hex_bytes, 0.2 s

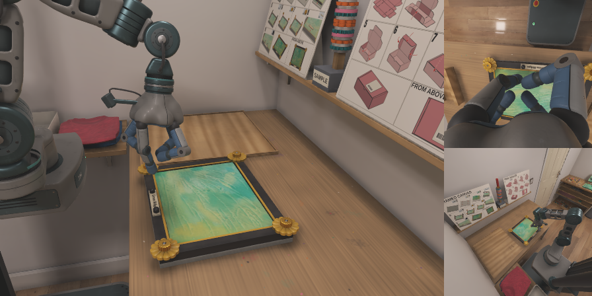R -147 366 662, -11 97 -23, 46 25 85, 1, tips 0 1 158, 21 0 124, 0 21 124, -20 0 124. Base. Camera 520, 0 44 90, 100 -1 0

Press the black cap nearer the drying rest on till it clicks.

80178860767C7FD80AFD2800800800800800800800800800800800800800800800
